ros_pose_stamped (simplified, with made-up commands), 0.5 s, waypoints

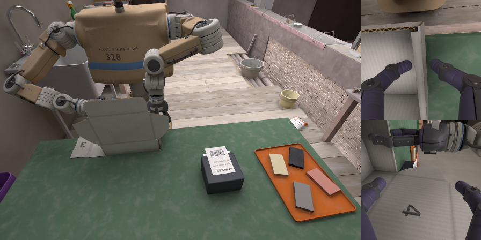R 382 -5 165, 21 96 -17, 4 16 99, 100, tips 0 -58 147, 0 58 147. L 347 113 49, -1 -8 -100, 3 100 -8, 24, tips 0 21 146, 0 -20 146. Base. Camera 958 189 615, -75 3 -66, 9 99 -5
right_pose: {position: {x: 0.3821, y: -0.0050, z: 0.1652}, orientation: {x: 0.082, y: 0.760, z: 0.641, w: 0.067}}
right_gripper: {position: 0.0995}
right_thumb: {thumb_x: 0.0000, thumb_y: -0.0584, thumb_z: 0.1465}
right_index: {index_x: 0.0000, index_y: 0.0577, index_z: 0.1471}
left_pose: {position: {x: 0.3470, y: 0.1134, z: 0.0487}, orientation: {x: -0.015, y: -0.999, z: 0.042, w: 0.005}}
left_gripper: {position: 0.0243}
left_thumb: {thumb_x: 0.0000, thumb_y: 0.0207, thumb_z: 0.1456}
left_index: {index_x: 0.0000, index_y: -0.0202, index_z: 0.1462}
base: {forward: 0.0000, left: 0.0000, turn_left: 0.000}

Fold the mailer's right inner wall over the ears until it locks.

right_pose: {position: {x: 0.3388, y: -0.1425, z: 0.1510}, orientation: {x: 0.070, y: 0.777, z: 0.624, w: 0.052}}
right_gripper: {position: 0.0761}
right_thumb: {thumb_x: 0.0000, thumb_y: -0.0452, thumb_z: 0.1461}
right_index: {index_x: 0.0000, index_y: 0.0476, index_z: 0.1468}
left_pose: {position: {x: 0.3654, y: 0.0575, z: 0.1071}, orientation: {x: -0.006, y: -0.993, z: 0.117, w: 0.006}}
left_gripper: {position: 0.0141}
left_thumb: {thumb_x: 0.0000, thumb_y: 0.0159, thumb_z: 0.1448}
left_index: {index_x: 0.0000, index_y: -0.0147, index_z: 0.1452}
base: {forward: 0.0001, left: -0.0001, turn_left: 0.000}
